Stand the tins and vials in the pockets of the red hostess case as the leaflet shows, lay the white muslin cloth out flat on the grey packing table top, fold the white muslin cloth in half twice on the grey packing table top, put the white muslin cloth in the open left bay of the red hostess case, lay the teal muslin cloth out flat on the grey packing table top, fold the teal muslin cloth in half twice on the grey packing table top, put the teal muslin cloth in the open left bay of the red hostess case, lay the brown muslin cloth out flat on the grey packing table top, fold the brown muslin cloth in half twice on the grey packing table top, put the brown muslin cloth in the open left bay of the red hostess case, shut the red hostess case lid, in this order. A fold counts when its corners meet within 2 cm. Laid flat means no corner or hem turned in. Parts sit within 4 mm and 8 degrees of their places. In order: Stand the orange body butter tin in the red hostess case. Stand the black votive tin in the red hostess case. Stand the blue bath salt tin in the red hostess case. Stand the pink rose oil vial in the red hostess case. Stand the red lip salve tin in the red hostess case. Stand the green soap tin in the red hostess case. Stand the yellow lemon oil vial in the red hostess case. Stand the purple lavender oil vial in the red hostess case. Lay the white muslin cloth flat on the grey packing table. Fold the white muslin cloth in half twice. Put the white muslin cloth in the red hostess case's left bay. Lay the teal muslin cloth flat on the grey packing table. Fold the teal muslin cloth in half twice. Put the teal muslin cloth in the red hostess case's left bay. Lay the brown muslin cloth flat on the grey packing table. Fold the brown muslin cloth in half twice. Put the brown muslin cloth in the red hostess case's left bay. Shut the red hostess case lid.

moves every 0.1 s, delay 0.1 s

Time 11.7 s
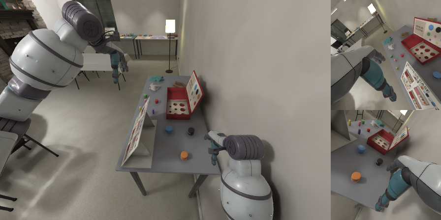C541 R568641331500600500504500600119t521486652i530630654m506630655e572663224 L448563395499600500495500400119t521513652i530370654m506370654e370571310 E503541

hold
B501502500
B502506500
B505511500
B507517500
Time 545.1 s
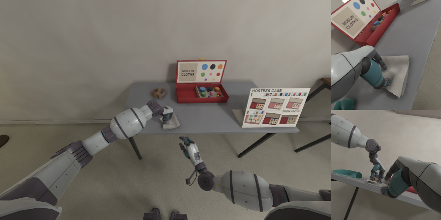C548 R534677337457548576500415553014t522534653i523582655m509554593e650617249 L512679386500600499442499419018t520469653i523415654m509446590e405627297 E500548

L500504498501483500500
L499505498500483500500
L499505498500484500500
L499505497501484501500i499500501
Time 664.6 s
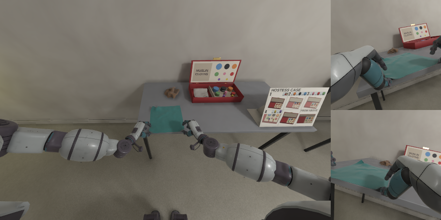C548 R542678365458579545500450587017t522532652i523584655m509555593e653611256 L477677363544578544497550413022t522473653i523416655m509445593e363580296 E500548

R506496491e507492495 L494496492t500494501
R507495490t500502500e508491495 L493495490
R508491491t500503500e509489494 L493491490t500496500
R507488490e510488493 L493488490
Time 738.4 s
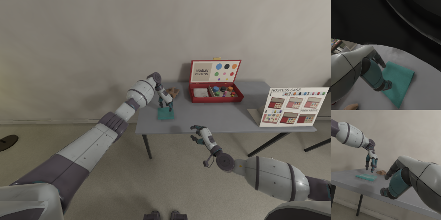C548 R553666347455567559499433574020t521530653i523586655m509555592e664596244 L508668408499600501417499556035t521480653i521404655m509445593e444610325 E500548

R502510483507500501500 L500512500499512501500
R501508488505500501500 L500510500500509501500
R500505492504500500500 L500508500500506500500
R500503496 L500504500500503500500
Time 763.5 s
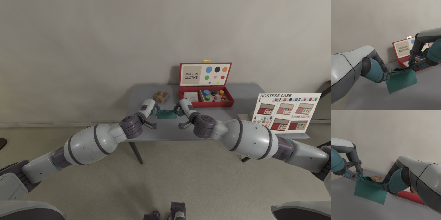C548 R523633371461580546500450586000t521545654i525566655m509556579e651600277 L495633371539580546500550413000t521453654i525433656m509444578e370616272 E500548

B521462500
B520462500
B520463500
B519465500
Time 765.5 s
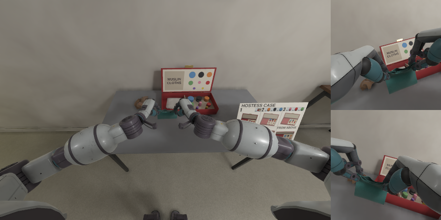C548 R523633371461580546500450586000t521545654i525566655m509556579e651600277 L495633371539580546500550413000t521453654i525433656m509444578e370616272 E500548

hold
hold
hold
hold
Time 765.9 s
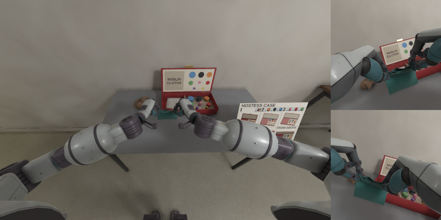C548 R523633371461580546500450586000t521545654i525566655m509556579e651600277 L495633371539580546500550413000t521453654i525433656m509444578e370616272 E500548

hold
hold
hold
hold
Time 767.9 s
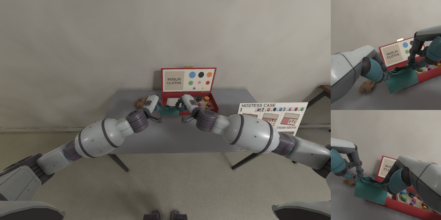C548 R528632380460579546500450586000t521545654i525566655m509556579e652597279 L500631379534581547500550413000t521453654i525433656m509444578e378619280 E500548

R512498530e499491509 L512497530500499502500
R511498530 L511499530
R510499530 L510500530
R509501530 L509501530t502483495
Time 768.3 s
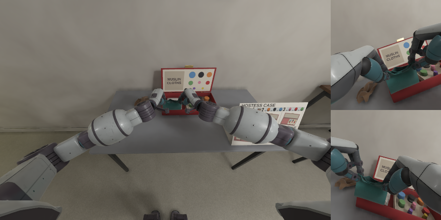C548 R533631393460579546500450586000t521545654i525566655m509556579e651593283 L506630392531582548500550413000t521453654i525433656m509444578e387618291 E500548

R509501531 L508500531501500500500e515499517
R509501531e494496512 L508501531e515497516
R508502531501500500500e493497513 L507502532e515498515
R506500532e491499514 L505501532502500499500e514497514
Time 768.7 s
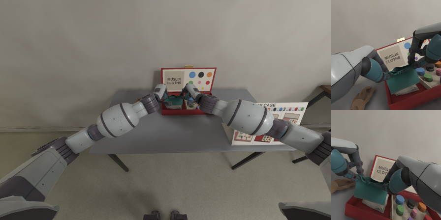C548 R537632406460579546499450587000t521545654i525566655m509556579e649592287 L510631405530582548500550413000t521453655i525433656m509444578e394618298 E500548

R503504531e488502515 L503504531e513497513
R502503532501500500500e487502515 L501504531e513497512
R501504532502500500500e485502516 L500504532501500500500e513496512
R500508531e484504515 L499508531501500500500e513498510
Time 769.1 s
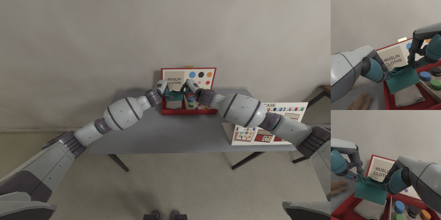C548 R539632419459579547499449586000t521545654i525566655m509556579e644592294 L511632418531582549500551414000t521453655i525433656m509444578e400616304 E500548

R499509530e483506515 L499509530502500500500e513498510
R500511530501501500500e482506515 L499510530e514499510
R500513528 L499514528e514500509
R500513523 L499515523e513501507
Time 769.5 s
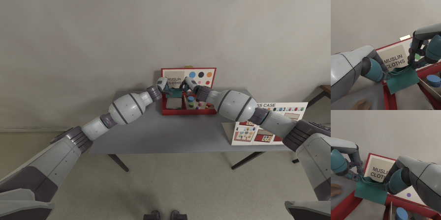C548 R539636432459578547499448585000t521545654i525566655m509556579e637593301 L511635431531581550500553415000t521453655i525433656m509444578e406615309 E500548

R500513518 L499513517e511502504
R500511511 L500511511e508502502
R500508507 L500508506e506502501
L500504503e503502500
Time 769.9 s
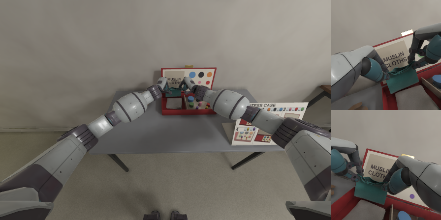C548 R539642442459578548500447585000t521545654i525566655m509556579e631596305 L511641441531581550500553415000t521453655i525433656m509444578e410615311 E500548

Le501501500
L499501500
hold
hold
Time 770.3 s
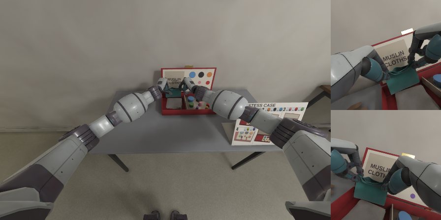C548 R539643443459578548500447585000t521545654i525566655m509556579e630596305 L511642442531581550500553415000t521453655i525433656m509444578e411615312 E500548

hold
hold
hold
hold
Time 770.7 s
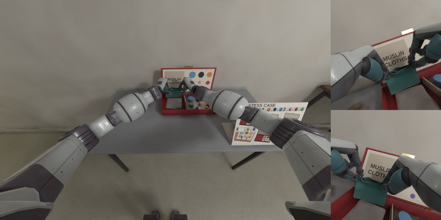C548 R539643443460578548500447585000t521545654i525566655m509556579e630597305 L511643442531581550500553415000t521453655i525433656m509444578e411615312 E500548

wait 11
R500503500 L500502500
R500506499 L501505500
R500509499 L501509500
R501510500 L501511499
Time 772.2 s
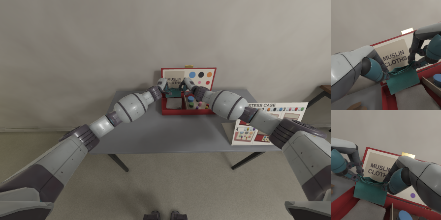C548 R539643443460578548500447585000t521545654i525566655m509556579e630597305 L511643442531581550500553415000t521453654i525433656m509444578e411616311 E500548

R501513499 L500513498
R500515497 L500515497e503506495
R499514495 L500515495e502505495
R500513493499500500500 L501513494499499500500e500505496
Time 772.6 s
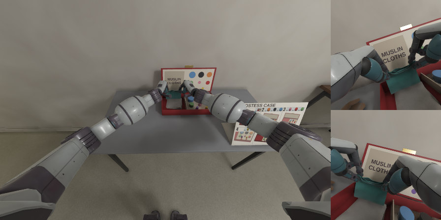C548 R539649442460578548500447585000t521545654i525566655m509556579e629601304 L511649441531581550500553415000t521453655i525433656m509444578e413619310 E500548

R500514491497500500500 L500513491497499500500e499504496
R500513490497500500500 L501513490496500500500e497503496
R500509490496500500500 L500509490496500500500e496500497
R500512489495500500500 L500512489495500500500e495499498
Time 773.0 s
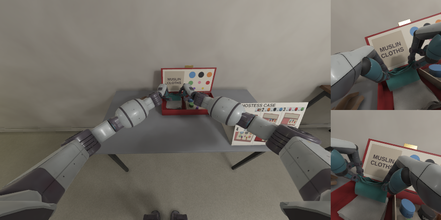C548 R539654438459579546500449586000t521545654i525566655m509556579e629603302 L512654438531582548500550414000t521453655i525433656m509444578e412620308 E500548

R500509490495500500500 L500510490495500500500
R501508490494500499500 L500507491495500500500
R501508491494500500500 L500508490494500500500
R500509490494499500500 L500508490494501500500
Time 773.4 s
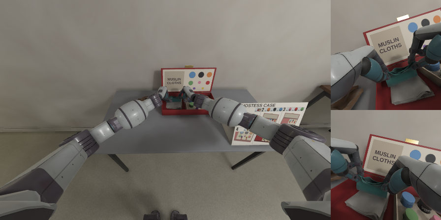C548 R539659434460582540500456590000t521545654i525566655m509556579e631600302 L512659433531585542501544410000t521453655i525433656m509444578e411620307 E500548

R499509490494499500500 L500508490494501500500
R500507491494500500500 L500508491494500500500
R501509491494500500500 L501508491494500500500
R501508492495500499500e504488505 L500508491494500500500
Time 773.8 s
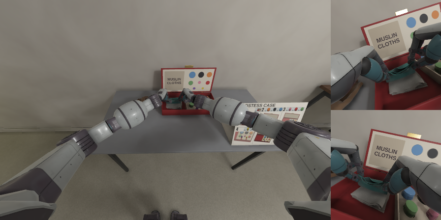C548 R539662430459585534500463593000t521545654i525566655m509556579e633597303 L512662429531588535500537407000t521453655i525433656m509444578e409619307 E500548

R500506493495500499500 L500505493495500500500
R500505494496500500500 L500505495496500500500
R500503495497500500500 L500503496497500500500
R500503496497500500500 L500503497
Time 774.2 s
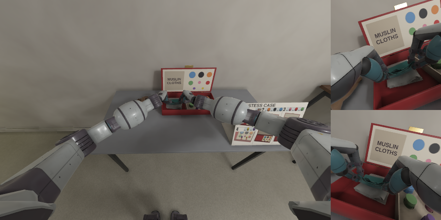C548 R539666426460587528500470595000t521545654i525566655m509556579e634593304 L512665425531591528500529404000t521453654i525433656m509444578e408618307 E500548

L500501499499500500500
hold
hold
hold
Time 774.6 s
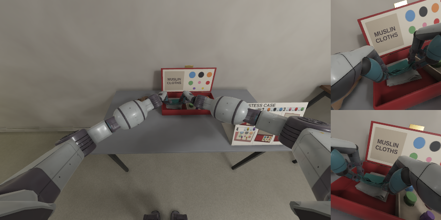C548 R539667425459588525500472596000t521545654i525566655m509556579e635592305 L512666424531591526501528404000t521453654i525433656m509444578e408618308 E500548

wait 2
R500501499 L500500499
R500502498499500500500 L500501498499500500500
R500503497 L500503497
R500503496498500500500 L500504496498500500500e498497501
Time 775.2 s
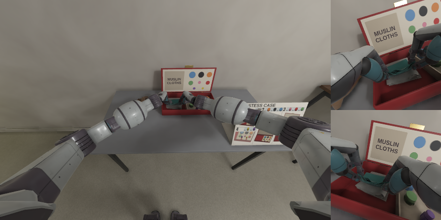C548 R539667424460588525500473596000t521545654i525566655m509556579e635592305 L512666423531592526501527404000t521453654i525433656m509444578e408618307 E500548

R500505495497500500500 L500505495497500500500
R500504495497500500500 L499504495497500500500
R500506494497500500500 L500506494497500500500
R500506493497500500500 L500506494497500500500
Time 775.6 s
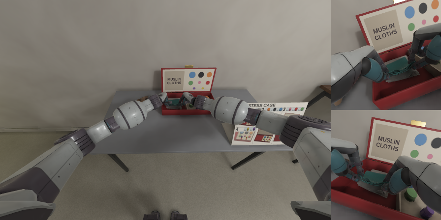C548 R539669422460589521500477597000t521545654i525566655m509556579e635591305 L512669421531592522501523403000t521453654i525433656m509444578e407618308 E500548

R500505495497500500500 L500504495
R501504496 L500503496498500500500
R500503497499499500500 L500502497498500500500
R500501498499499500500 L500501498
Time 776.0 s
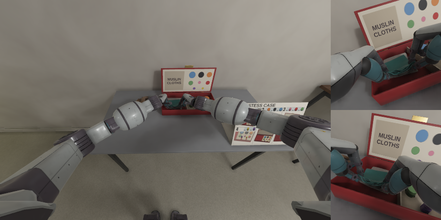C548 R539671420459589518500480598000t521545654i525565655m509556579e635590305 L512671419531593519501520402000t521453654i525433656m509444578e407618307 E500548

R500500499499500500500
hold
hold
hold
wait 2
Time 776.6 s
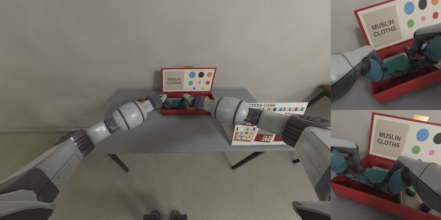C548 R539671419459590518500481598000t521545654i525565655m509556579e636590305 L512671419531593519501520402000t521453654i525433656m509444578e407618307 E500548

R500500499
R500499498t501509497i501493497m500499503 L500500501t502490496i501508497m500501504
R500498498t501500499i499508501m500500507 L500499500t501501498i498494500m500500507
R501496499t501495500i499511500m500499512 L500497499t501508499i498491499m500501512
R501495499t500493500i499511499m500500508 L499496499t501509500i498490499m500500508
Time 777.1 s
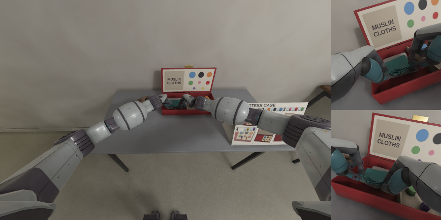C548 R539671419459590518500481598000t521545653i525568656m509555582e636590305 L512671419531593519501520402000t521453654i525431656m509445582e407618307 E500548

R501495498m499499506 L499495499t500508500m500500507
R501494497i500503500m499499503 L499493497t500503500i500497500m500500503
R502492496m500500502 L499492496
R503490496i500499500m500500501 L499490496i500501500
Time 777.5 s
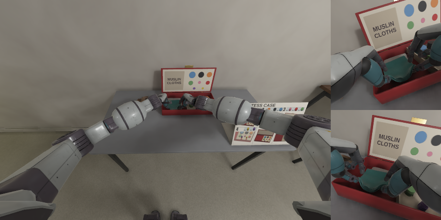C548 R539668417459590518500481598008t521538653i524578655m508554592e637588304 L511668418531593519501520402008t521462653i524422655m509445592e406618307 E500548

R502489496 L499489496m500500501
R502486497e506489500 L498487497e494492503
R502484498e506487500 L498485498
R502481498e507487500 L499480498
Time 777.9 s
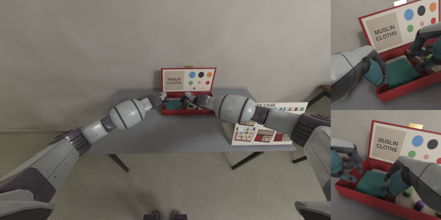C548 R540664416459590518500481598007t521538653i524577655m508554593e640585303 L511664416531593519501520402007t521462653i523423655m509445593e403616307 E500548

R502480497e507487500 L500479497
R501476496e508486499 L500476497
R501472497e507484499 L499473497
R500478497 L499478497
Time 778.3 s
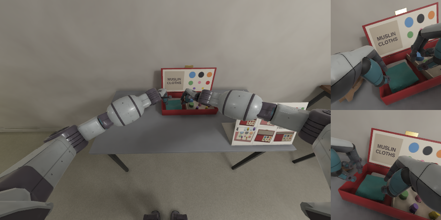C548 R541653415459590518500480598007t521538653i524577655m508554593e643580302 L510653415531593519501520402007t521462653i523423655m509445593e401612309 E500548

R500484497 L500484497
R500491499 L500491499
hold
hold
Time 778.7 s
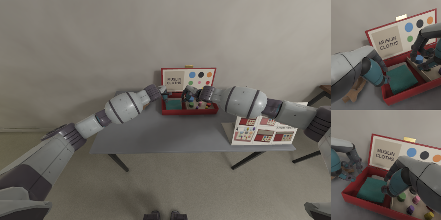C548 R541647414459590518500481598007t521538653i524577655m508554593e645576302 L510647415531593519501520402007t521462653i523423655m509445593e400610310 E500548

R500500500
R499499499t500498500i499503500 Lt500501500i500498500
R494499496t500496500i499504500 L495499500499500500500t500504500i500496500
R488500493501500500500t500497500 L489498501
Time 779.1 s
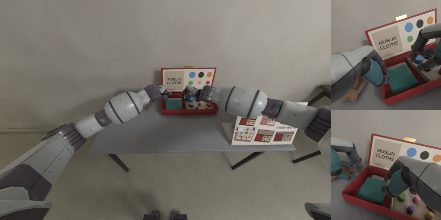C548 R541647414459590518500481598009t521537653i523579655m508555593e645576302 L510647415531593519501519402008t521462653i523422655m509445593e399610310 E500548

R480500489 L480497503498500501500
R473500486501500499500 L474497504497500501500
R467499483502500499500e490512506 L468497507497500501500e480486497
R462500481e487513508 L465498508497500501500e479485497
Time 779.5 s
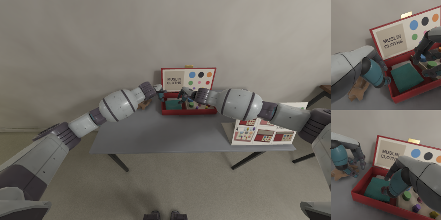C548 R532647409460590519500479598012t521535653i523581655m508555593e643580303 L501646416530594516501516401013t521466653i524419655m509445593e395607309 E500548

R460500481502500500500e484515509 L463498510496500501500e481485497
R459499483e481516511 L464498512495500501500e484485498
R459500485502501499500e478516512 L465498514495500501500e487485500
R458501487e475516514 L465500516495500501500e490486501
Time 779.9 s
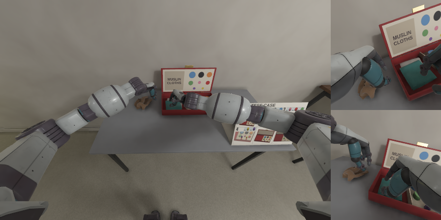C548 R514647401460589521500477597013t521535653i523581655m508555593e637586306 L485645420528595510500510401013t521466653i523419655m509445593e387601308 E500548

R457500491e472514515 L467500518495500500500e493486503
R457501493501500499500e470514516 L467502519495500501500
R457505494e468515516 L469505521495500501500
R457509495e466516515 L471507523494500501500
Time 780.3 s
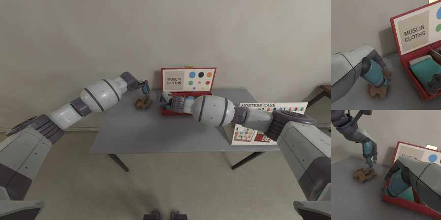C548 R498647398461589522500476597013t521535653i523581655m508555593e625592313 L473646427527596504500504400013t521466653i523419655m509445593e384595309 E500548

R458511497501500500500e465516513 L473508525494500501500
R459514497e464516511 L475509527495500501500
R460517497501500499500e464517509 L477512528495500501500
R461519497e464517507 L479512528495500501500
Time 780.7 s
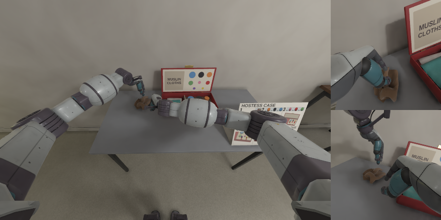C548 R478653396462590523500475597013t521535653i523581655m508555593e610599319 L459650439526596494500494400013t521466653i523419655m509445593e388591314 E500548

R467517498e468515505 L482510524496500501500
R474513499e474511503 L486508520497499501500
R481510499501500500500e481508502 L490507514498499501500
R487507499 L495504510498500501500
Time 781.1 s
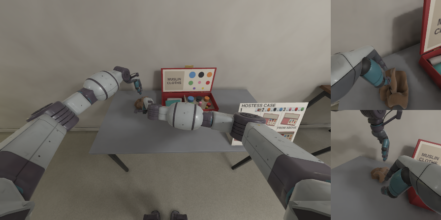C548 R465659395463590523499475597013t521535653i523581655m508555593e596605321 L452655448525596488500487401013t521466653i523419655m509445593e397589321 E500548

R494504499 L497503505
hold
hold
hold
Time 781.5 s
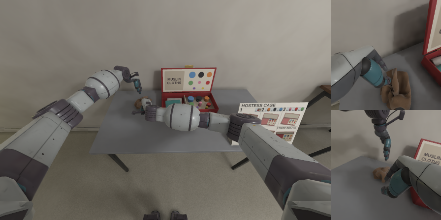C548 R462661395463590524499474597013t521535653i523581655m508555593e593606321 L451655450524596486500486401013t521466653i523419655m509445593e400588324 E500548

hold
hold
R498500501499499498500t500504500i500497500 L500501501500502500500
R496501503498497496500t501505500i501494500 L499501502499504499500
R493501505497494494500t500505500i500495500 L499502504498506499500
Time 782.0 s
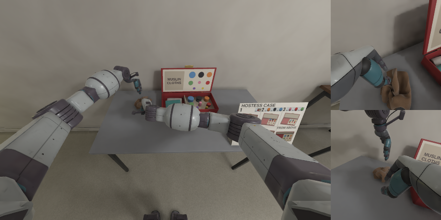C548 R462661395463590523499475597012t521536653i523581655m508555593e592606322 L451656450524596486499486401013t521466653i523419655m509445593e400588324 E500548

R491503505495491491500t500504500i500495500 L498505505498509499500
R489503506495489489500t500504500i501495500 L499508506497511499500
R489504508495488488500t500504500e481471521 L498510506497512499500
R488504508495488487500t500501500e478470520 L499512506497513499500
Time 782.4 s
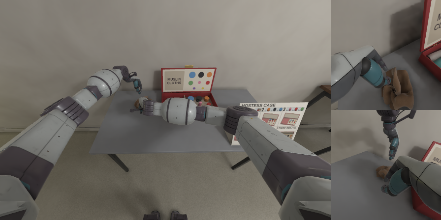C548 R459662397472595514484481597002t521541653i524574655m508555593e588598328 L450658452523595480487482402013t521466653i523419655m509445593e407587328 E500548

R489503508496488487500t500505498i500495498m500500498e477472517 L499514506497513500500
R491503505497489489500t500499500i499500500m501500500e480479513 L500512506497511500500
R494503505498491491500t500503499i500498499m500500499e484484510 L501510502498507500500
R495504504499493492500t501506499i501495499m500500497e485487508 L502507499499504501500e544479515
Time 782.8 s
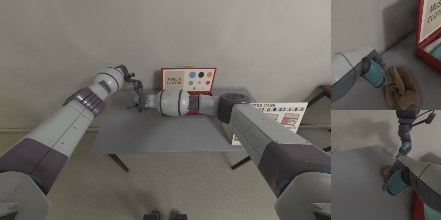C548 R455664400487599506467490594000t522545652i525569654m508555592e578587335 L449662454521594472471479407013t521466653i524419655m509445593e428581337 E500548

R495501503500495495500t501510497i502490497m500499496 L499503499e532482510
R497499501500497498500m500500496 L500498500e516489505
Rt499496502i499506502m500500504
hold
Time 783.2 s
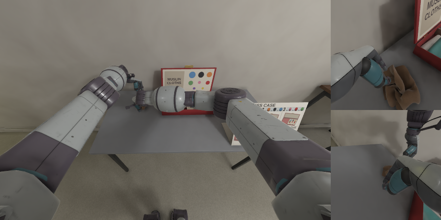C548 R453665401495600504457494590000t522549651i526565653m509554588e573583338 L449664454519593470466478409013t521466653i524419655m509445593e440574341 E500548

Rm500500504
hold
R501500500
R503500500 L503500499 B500503500
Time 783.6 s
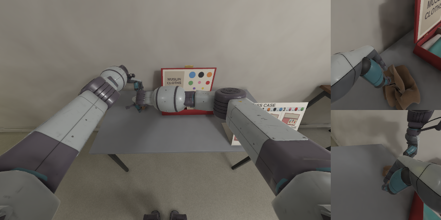C548 R453665401495600504457494590000t521545653i524571655m509554593e574583337 L449665454519593470466477409013t521466653i524419655m509445593e440574341 E500548

R505500499 L506499500 B500506500
R506500499 L507499500 B501507500
R505501499 L503502499 B501506500
R502500500
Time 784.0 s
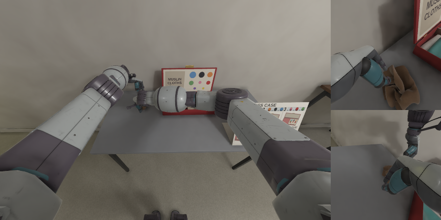C548 R455665401495600504457494590000t521545654i524572655m509554593e575584337 L451664454519593470466477409013t521466653i524419655m509445593e444572342 E500548

hold
hold
hold
hold
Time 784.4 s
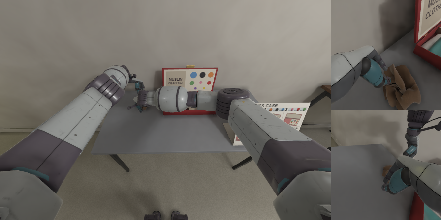C548 R456665401495600504457494590000t521545654i524572655m509554593e576584337 L452664454519593470466477409013t521466653i524419655m509445593e445572342 E500548

hold
hold
hold
hold
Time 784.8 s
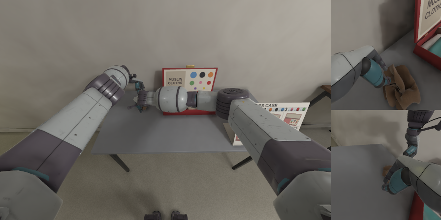C548 R456665401495600504457494590000t521545654i524572655m509554593e576584337 L452665454519593470466477409013t521466653i524419655m509445593e445572342 E500548

hold
L500501500
L501503500
L501506501501501500500
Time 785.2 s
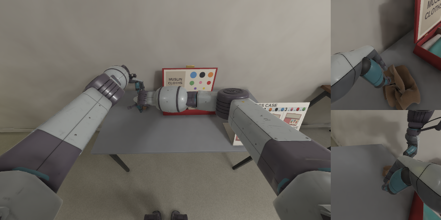C548 R456665401495600504457494590000t521545654i524572655m509554593e576584337 L452664454519593470466477409013t521466653i524419655m509445593e445572342 E500548

L502506501e481517494
L501506501502501500500e476521491
L501504501503501499500e475522489
L499503500504501499500e473523488
